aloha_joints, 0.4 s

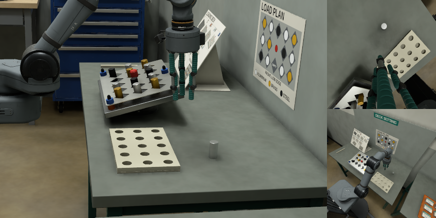R joints 49 -49 28 79 -24 82 -16, 580 -116 982, 6 0 -100, -13 -99 0, 38. Torso joints 696. Base. Camera 222 -1640 1483, 18 93 -33, 98 -18 5
[0.851, -0.858, 0.485, 1.381, -0.416, 1.436, -0.276, 0.30, 0.696, 0.000, 0.000, 0.000]

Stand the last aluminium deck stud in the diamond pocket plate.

[0.716, -0.517, 0.787, 0.909, -0.535, 1.721, -0.596, 0.30, 0.696, 0.000, 0.000, 0.000]
